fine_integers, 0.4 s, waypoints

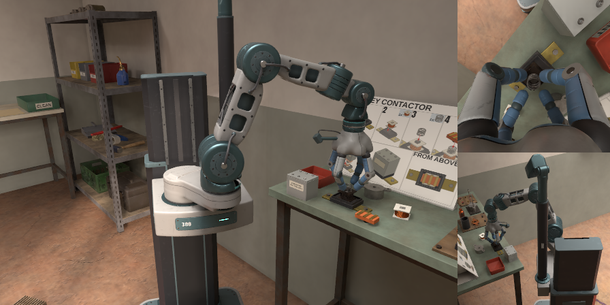R 223 460 71, 0 0 -100, -45 89 0, 37, tips 0 -29 156, 27 0 156, 0 27 156, -27 0 156. Base. Camera 1093 -85 496, -93 20 -32, 22 98 -2
22292,45998,7079,-7320,30541,-3,3652,0,-2873,15634,2654,0,15591,0,2679,15592,-2744,0,15559,0,0,0

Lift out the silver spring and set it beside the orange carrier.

22335,45928,6323,-7317,30535,21,3917,0,-2906,15742,3049,0,15752,0,2911,15785,-2879,0,15714,26,0,-4
